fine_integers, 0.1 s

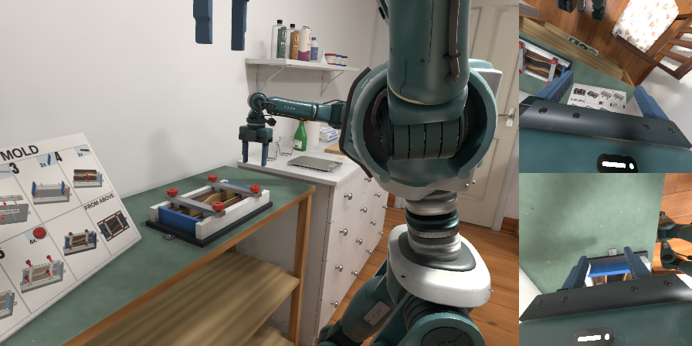R 475 -370 965, 1 0 -100, -98 19 -1, 64. L 332 252 1308, 0 0 -100, 0 100 0, 110. Base. Camera 125 728 1262, 28 -92 -28, -95 -30 4
47460,-36992,96460,-19980,24179,-102,6441,33168,25163,130849,5,-31412,16,11000,0,0,0

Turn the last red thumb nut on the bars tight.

44925,-39791,96660,-20152,24146,-20,6441,33173,25172,130846,5,-31418,2,11000,18,-6,2
